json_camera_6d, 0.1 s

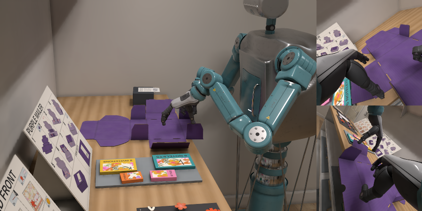R 132 47 1631, -19 98 10, -61 -4 -79, 33, tips 16 14 109, 15 80 109, 6 44 74. L 81 63 1468, -6 86 51, 100 3 8, 96, tips 15 12 123, 21 -106 124, 4 -106 126. Base. Camera 627, 2 -95 -32
{"right": {"position": [0.132, 0.047, 1.631], "rotation": [0.765, 0.215, -0.607, -0.614, -0.039, -0.788], "gripper": 0.033, "thumb": [0.016, 0.014, 0.109], "index": [0.015, 0.080, 0.109], "middle": [0.006, 0.044, 0.074]}, "left": {"position": [0.081, 0.063, 1.468], "rotation": [-0.055, -0.511, 0.858, 0.996, 0.027, 0.080], "gripper": 0.096, "thumb": [0.015, 0.012, 0.123], "index": [0.021, -0.106, 0.124], "middle": [0.004, -0.106, 0.126]}, "base": [0.000, 0.000, 0.000]}

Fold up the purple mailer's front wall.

{"right": {"position": [0.152, 0.067, 1.613], "rotation": [0.765, 0.180, -0.618, -0.620, -0.053, -0.783], "gripper": 0.033, "thumb": [0.016, 0.014, 0.109], "index": [0.015, 0.080, 0.109], "middle": [0.005, 0.044, 0.074]}, "left": {"position": [0.065, 0.091, 1.477], "rotation": [-0.055, -0.511, 0.858, 0.996, 0.027, 0.080], "gripper": 0.096, "thumb": [0.015, 0.012, 0.123], "index": [0.021, -0.106, 0.124], "middle": [0.004, -0.106, 0.126]}, "base": [0.000, 0.000, 0.000]}
